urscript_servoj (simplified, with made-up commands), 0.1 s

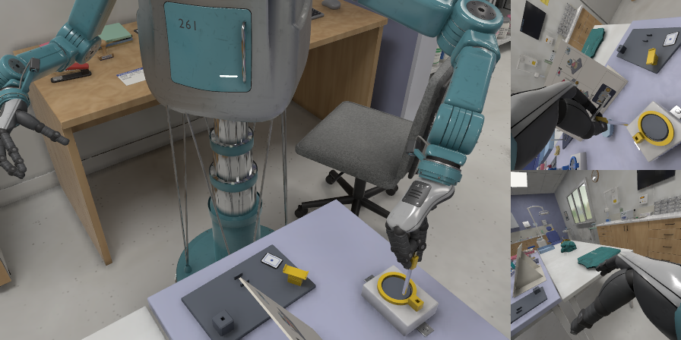R joints -9 35 10 114 77 -49 21, 426 -255 1025, 16 81 -57, 99 -15 6, 96, tips 15 -12 123, 21 106 124, 4 106 125. L joints 23 74 -32 92 79 -40 -36, 479 477 990, 18 25 -95, -79 61 1, 2, tips 15 -34 125, 16 -56 126, 6 -45 63. Torso joints 419. Base. Camera 1041 377 1594, -75 -22 -63, -27 96 -1
right: servoj([-0.1576, 0.6121, 0.1772, 1.9890, 1.3450, -0.8504, 0.3717])
right: rq_move(0)
right: set_thumb([0.015, -0.012, 0.123])
right: set_index([0.021, 0.106, 0.124])
right: set_middle([0.004, 0.106, 0.125])
left: servoj([0.4079, 1.2920, -0.5543, 1.6069, 1.3842, -0.7007, -0.6252])
left: rq_move(249)
left: set_thumb([0.015, -0.034, 0.125])
left: set_index([0.016, -0.056, 0.126])
left: set_middle([0.006, -0.045, 0.063])
set_torso([0.419])
set_base([0.000, 0.000, 0.0000])

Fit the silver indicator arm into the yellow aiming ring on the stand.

left: servoj([0.3620, 1.3184, -0.5386, 1.5415, 1.5023, -0.6630, -0.7580])
left: rq_move(255)
left: set_thumb([0.016, -0.045, 0.121])
left: set_index([0.018, -0.045, 0.122])
left: set_middle([0.006, -0.045, 0.062])
